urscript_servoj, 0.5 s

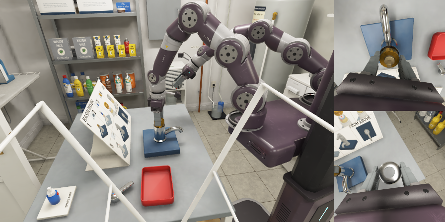R joints -36 55 -3 71 44 24 119, 553 250 228, 31 58 -75, 88 -47 0, 54. L joints 40 29 13 109 -1 28 20, 344 428 146, 0 1 -100, -86 50 0, 49. Torso joints 734. Base. Camera -393 651 643, 81 -29 -50, -35 -94 -3
servoj([-0.6286, 0.9648, -0.0494, 1.2405, 0.7693, 0.4255, 2.0734]) # right
rq_move(107) # right
servoj([0.6964, 0.5037, 0.2291, 1.9104, -0.0098, 0.4936, 0.3573]) # left
rq_move(122) # left
set_torso([0.734])
set_base([0.000, 0.000, 0.0000])

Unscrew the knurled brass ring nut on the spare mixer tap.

rq_move(134) # right
servoj([0.6968, 0.4922, 0.2464, 1.9036, 0.0021, 0.4903, 1.4395]) # left
rq_move(149) # left
set_base([0.000, 0.000, -0.0001])
